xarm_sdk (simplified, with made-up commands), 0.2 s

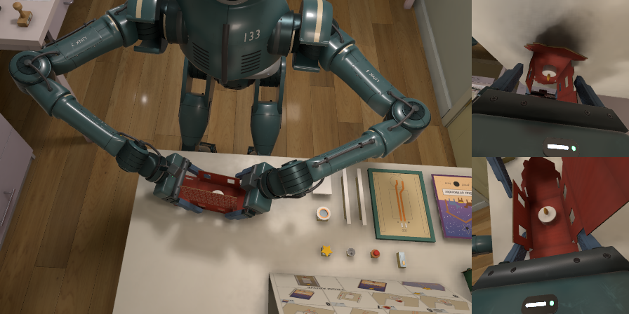R 437 -21 15, 8 77 -64, 100 -10 0, 83. L 444 69 47, -6 -59 -80, 99 -10 1, 102. Base. Camera 820 92 944, -48 -4 -88, -12 99 3
right.set_servo_cartesian([436.9, -21.3, 15.5, 179.8, -50.5, 84.4])
right.set_gripper_position(639)
left.set_servo_cartesian([444.2, 68.8, 47.2, 179.6, 36.6, 83.8])
left.set_gripper_position(786)
base.move(0.0, 0.0, 0.0)

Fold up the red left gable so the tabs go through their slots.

right.set_servo_cartesian([437.2, -21.0, 15.6, 179.8, -50.3, 84.4])
right.set_gripper_position(638)
left.set_servo_cartesian([447.0, 86.3, 39.9, 179.7, 39.1, 83.9])
base.move(-0.1, 0.0, 0.0)
